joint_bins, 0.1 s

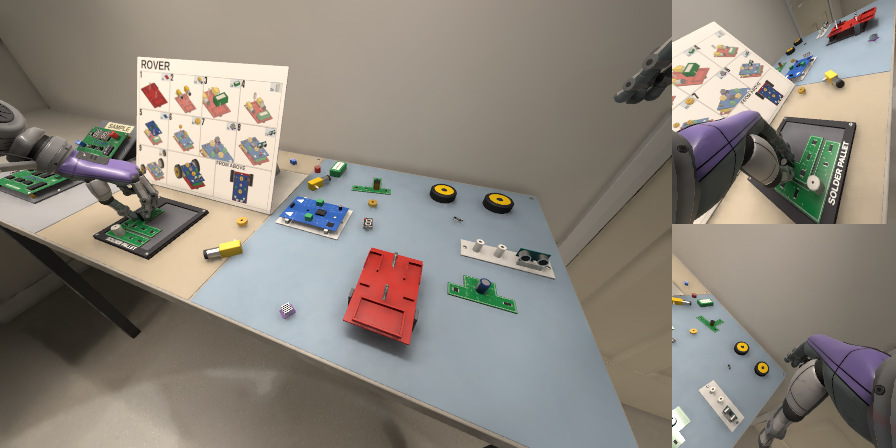R joints 149 67 -74 99 -94 95 -149, 518 -331 268, 0 0 -100, 100 0 0, 96, tips 15 -12 123, 21 106 124, 4 106 125, -13 107 122. L joints 120 65 -81 52 123 -80 -72, 565 452 28, 0 -5 -100, -55 83 -4, 6, tips 15 -34 124, 24 -56 126, 6 -56 125, -10 -41 61. Torso joints 301. Head 5 41. Camera 203 8 341, 76 7 -65, 9 -100 0

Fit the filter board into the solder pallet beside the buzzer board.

128 128 128 128 128 128 128 255 128 128 128 128 128 128 128 128 128 128 128 128 128 128 128 128 128 128 128 0 128 128 128 128 128 128 128 128 128 128 128 128 128 128 128
